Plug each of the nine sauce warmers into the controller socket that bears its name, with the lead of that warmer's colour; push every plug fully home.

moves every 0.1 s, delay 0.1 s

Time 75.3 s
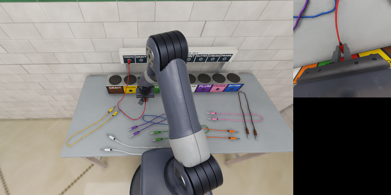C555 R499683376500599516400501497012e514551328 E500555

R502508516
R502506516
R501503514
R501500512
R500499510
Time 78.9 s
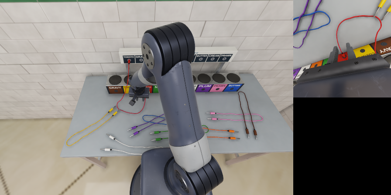C555 R488669366502598520401500512028e510540314 E500555

R444508485501522500500
R445512485500522500500
R449517485500522500500
R454521486500521500500
R466520490500516501500
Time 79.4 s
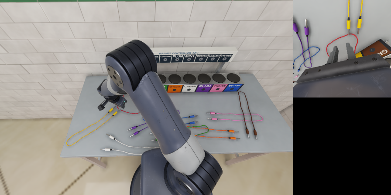C555 R459674358512598519414501550028e490550310 E500555

R478516493500511501500
R490508496
hold
hold
R501499500
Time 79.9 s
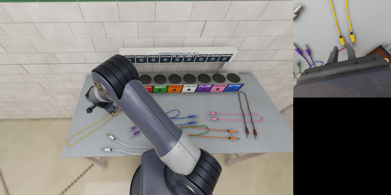C555 R448681355515598517424500565028e481558310 E500555

R501501500
R502511501
R502522502501500500500
R502527502
R501523501
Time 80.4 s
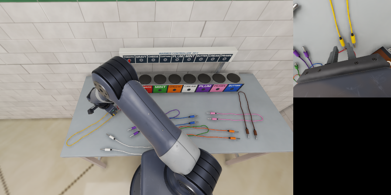C555 R448686355515597517424500565028e479562312 E500555

R501515500
R501508499
R501503499
hold
R501500500500500500472
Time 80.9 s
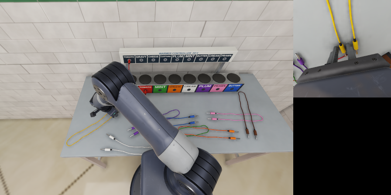C555 R448694355514597517424500564028e477567314 E500555

hold
R500500500
hold
hold
hold
hold
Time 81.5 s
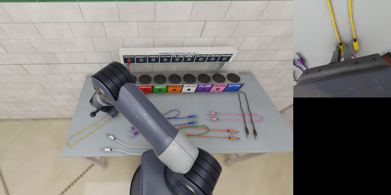C555 R448694355515597517424500564012e477567314 E500555

hold
R500486500
R501469500
R502451499
R502439499
R503434499
R506434499
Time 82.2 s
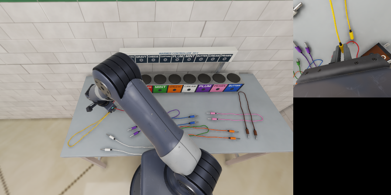C555 R448675356514597518424499564012e484554309 E500555

R513434500
R520436500
R528439501
R535443502
R543450502
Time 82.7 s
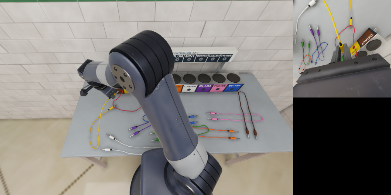C555 R458637356514597518424500564012e505533296 E500555

R550460502
R558472503
R563483504
R566493505
R567501507500499500500
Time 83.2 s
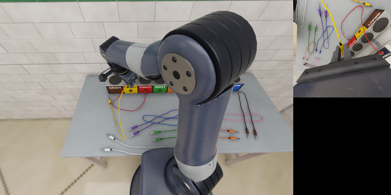C555 R484621358514597517424500565012e521524287 E500555

R565506512500496499500
R562509519501492499500
R555511531501485499500
R549513542500478500500
R535513553500472500500
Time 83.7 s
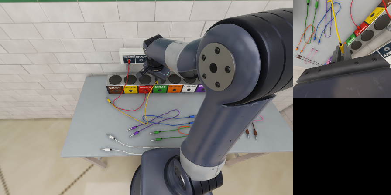C555 R518624367512597519416500554012e532523286 E500555

R525514560501468499500
R518516561501469499500
R513517557501473500500
R507517543502483500500
R503517530501492500500
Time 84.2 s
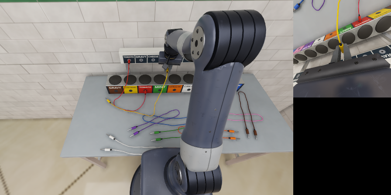C555 R531631396501598522400500504012e535532309 E500555

R500510515
R500503505
hold
hold
R500504506
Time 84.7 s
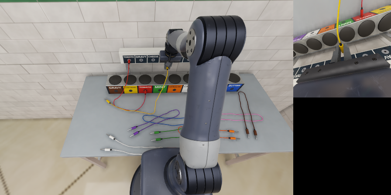C555 R532636404499597522400500497012e536537317 E500555

R499507513501501500500
R499507515
R500505515
R501502513
R500500511
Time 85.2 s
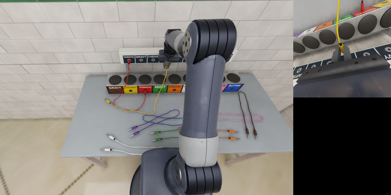C555 R532639411500597523400500498012e535542323 E500555

R500499510
R500499510501500500500
R501499511
R500499512502500500500
R500499513
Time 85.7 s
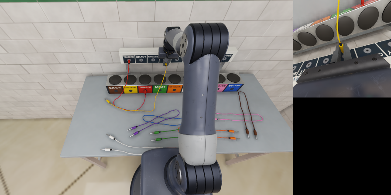C555 R531639417500597524400500498012e535545327 E500555

R501498515502500500500
R500498516503500500500
R500498519505500500500
R500498514
hold
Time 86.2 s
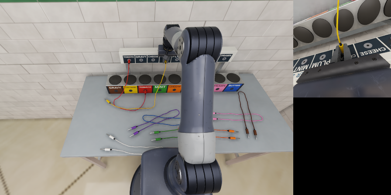C555 R531639423500597524400500498012e535550331 E500555

hold
hold
hold
hold
R500499507
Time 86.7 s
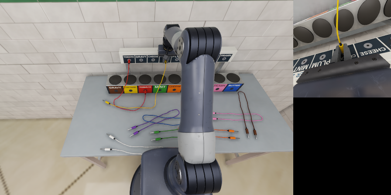C555 R531639423500597524400500498012e535550332 E500555

R500499503505500501516
R500499502
hold
hold
R501496498
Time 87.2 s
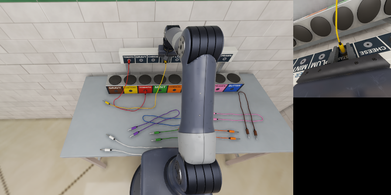C555 R531640423499596527400500498028e535548329 E500555

R501486493
R501477485
R501478467
R498486453
R484496450499496500500
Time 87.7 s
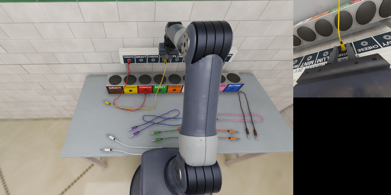C555 R531632413499596528400500498028e536538318 E500555

R467505455498491500500
R451514467497487499500
R443518479497485499500
R438521484497484500500
R439521485498484500500
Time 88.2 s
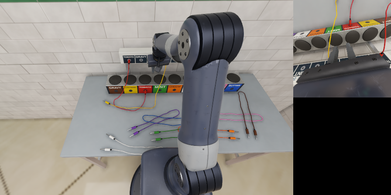C555 R511636396496597525402501480028e529534311 E500555

R438521485498484499500
R439520485498484499500
R438520484497484500500
R439521484497484500500
R441523485498484499500
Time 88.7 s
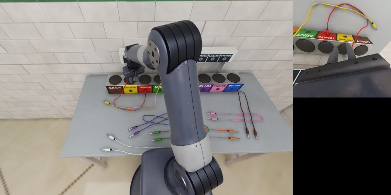C555 R478648388491598518412501452028e513540315 E500555

R441526486499483499500
R445532487499483500500
R450537487499483500500
R455542488500484500500
R460543490500485500500
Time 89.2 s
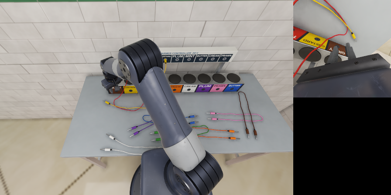C555 R447664380489599511432500427028e495555320 E500555

R470537493500487500500
R482526496500491501500
R492513497
hold
hold
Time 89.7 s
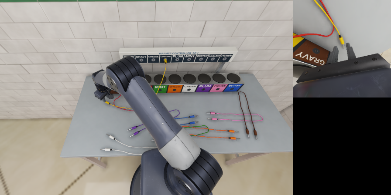C555 R432682377487599509447500415028e484569323 E500555

R501499500
hold
R501501499500499500500
R503511500500497500500
R504522500500496500500
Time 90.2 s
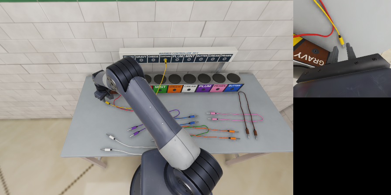C555 R432682377486599508448500414028e484570323 E500555

R504525500500497499500
R502522500500498500500
R501515500
R501508500
R501502499
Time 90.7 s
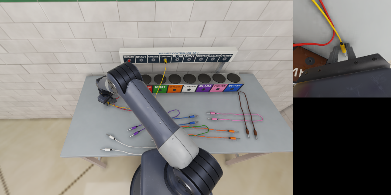C555 R433694377486599507452500412028e482577326 E500555

R501500499
hold
R501500499500500500472
hold
hold
hold
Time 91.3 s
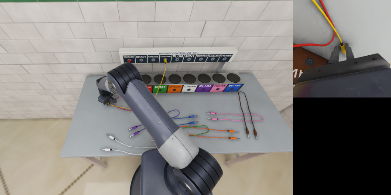C555 R433694378486599508452500412017e482578326 E500555

hold
R500500499500500500500
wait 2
R501485499
R501470498
R502461495500501500500
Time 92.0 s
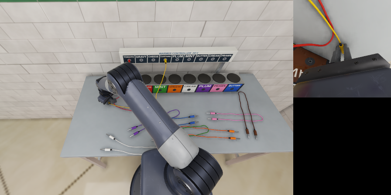C555 R433692377487599508452500412012e483576326 E500555

R504461489500502500500
R510463474500506500500
R518467458500511500500
R525471449500516500500
R532477451500520500500
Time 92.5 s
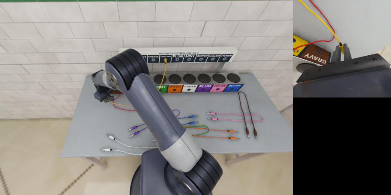C555 R437673367487599509444500417012e488557316 E500555

R543487468499526500500
R552497490499531500500
R555510513499535500500
R552519529500537499500
R539528539500534499500
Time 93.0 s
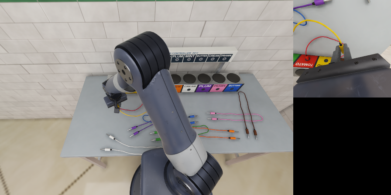C555 R464669357494599514407500462012e500544311 E500555

R524531542500529500500
R512528536500518500500
R504520526501507500500
R501509513
R501502504501500500500
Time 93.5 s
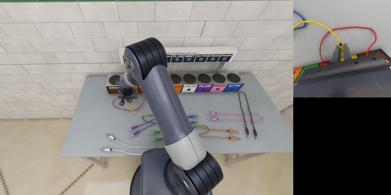C555 R473682374500599515400500497012e499555323 E500555

hold
hold
hold
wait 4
R501503506
R501507514
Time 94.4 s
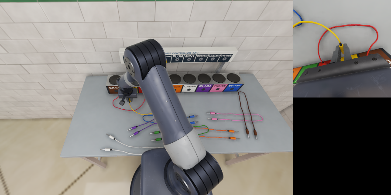C555 R473683375500599516400500497012e499556324 E500555

R502508517
R501506516500501501500
R501502514
R501499512
R501499511
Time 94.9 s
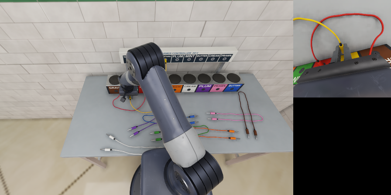C555 R473686384499599516400500498012e500562330 E500555

R500500510
R500499511501500500500
R501498513502500500500
R501498514
R501498515503500500500
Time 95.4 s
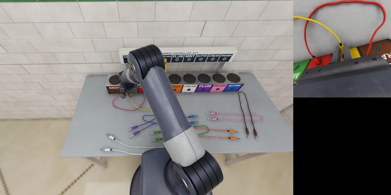C555 R473687390500599516400500498012e500565332 E500555

R501498517
R501497519504500500500
R501497514
hold
hold
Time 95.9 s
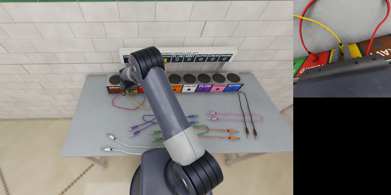C555 R473687395500599517400501498012e500567334 E500555

R500497506
R501497502504500501516
R501497501
hold
hold
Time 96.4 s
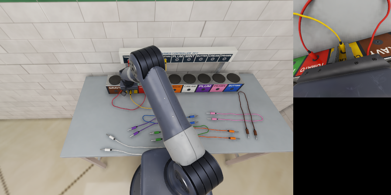C555 R473686395499598519400500498027e500566333 E500555

R501497498
R501487494
R501475487
R501470471
R503471455500501500500
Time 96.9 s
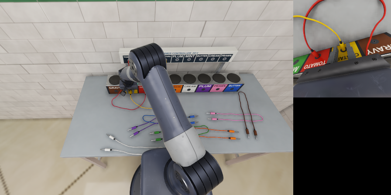C555 R473681392499598520400500498028e501561330 E500555

R509473445500504500500
R519476445500509500500
R536483455500517500500
R551491467500525500500
R560496475500530499500
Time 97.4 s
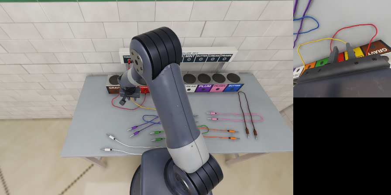C555 R484668365503598521401499517028e509539312 E500555

R563498478500532499500
R565498479500533499500
R566499480500533499500
R565499482500533499500
R565500484500533499500
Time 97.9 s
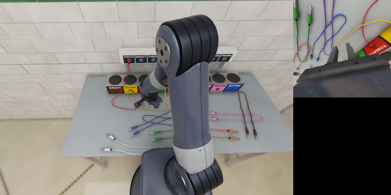C555 R514667355514598516424500565028e520534309 E500555

R566500485500532499500
R567501486500533499500
R567501487500533499500
R566502487500532499500
R566502488500532499500
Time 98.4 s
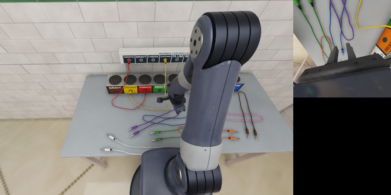C555 R549667346521598505475500597028e537532309 E500555

R565501489500532499500
R565501488500532500500
R564501488500532500500
R565502488500533499500
R565502489500533499500
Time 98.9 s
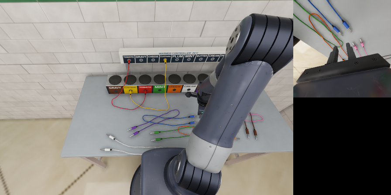C555 R587668339520598491540500591028e561535310 E500555

R565502489499533499500
R565501489499533499500
R565502489500532500500
R564503489500532500500
R563506489500533499500
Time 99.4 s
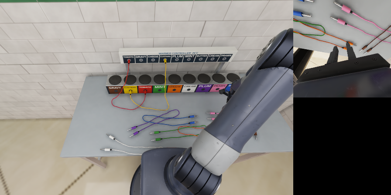C555 R617669333512597481583501556028e578542309 E500555

R560511489500533499500
R557517489500532499500
R553521489500531499500
R539520492500523500500
R525516495500516500500
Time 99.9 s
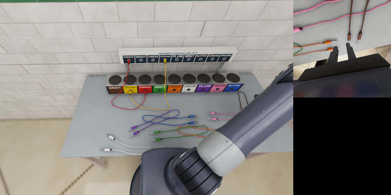C555 R649677327499597477600500498028e600559307 E500555

R512509497500508499500
hold
hold
hold
hold
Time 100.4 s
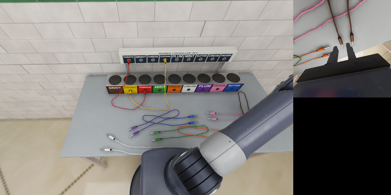C555 R656681326496597478599500483028e606566306 E500555

R500499500
R499506500500501500500
R496518500500503500500
R495526499
R497525499501502499500
R499520499
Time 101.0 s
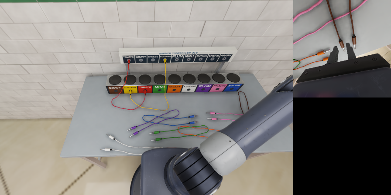C555 R655688326495597477598500480028e607570308 E500555

R499512500500500500500
R499505500
hold
R499501500500500500472
hold
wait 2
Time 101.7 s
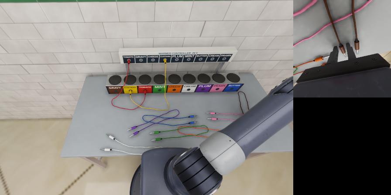C555 R655694326495597478598500479028e609574309 E500555

hold
hold
hold
hold
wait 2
R500487499
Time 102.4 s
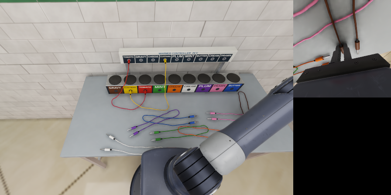C555 R655694326495597478598500479012e609574309 E500555

R500471499
R500453499
R498443499
R496437500500499500500
R491437500500498500500
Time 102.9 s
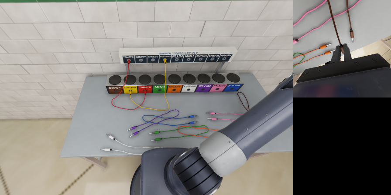C555 R655672326496598478598500480012e603562305 E500555

R482440502500495500500
R472443503499492501500
R463449505499490501500
R456455506500488500500
R451459507500486500500
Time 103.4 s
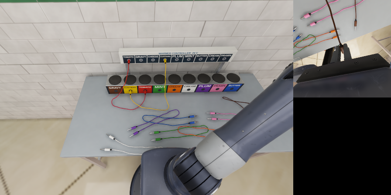C555 R639640328500597478600499496012e582538297 E500555

R448462508500485500500
R447467508500482501500
R443471509500479501500
R441477509499476501500
R440483510499473501500
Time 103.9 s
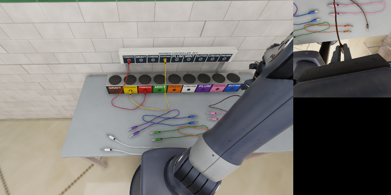C555 R613624333507597478596499527012e562527290 E500555

R439489511500470500500
R438494511501468500500
R439498511500467501500
R439501512500466501500
R439503512500465501500
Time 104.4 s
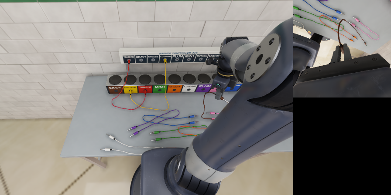C555 R580619338519597485565499576012e545521278 E500555

R437504512500464501500
R437504512500464501500
R436504513500464501500
R436503513500464501500
R436504513500464501500
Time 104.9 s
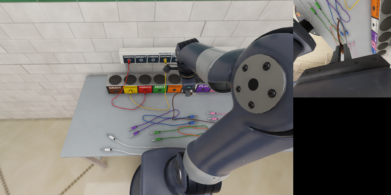C555 R545621345524597499503500600012e538520273 E500555

R437504516500463501500
R437505521500462501500
R441507529500461501500
R447508538500459501500
R456509548500459501500
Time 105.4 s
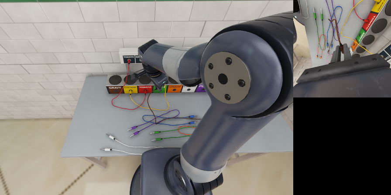C555 R513624356519597515437501578012e532521280 E500555

R464511555500460501500
R471512560500462501500
R477512561500464501500
R482514559501468501500
R486516555501473500500
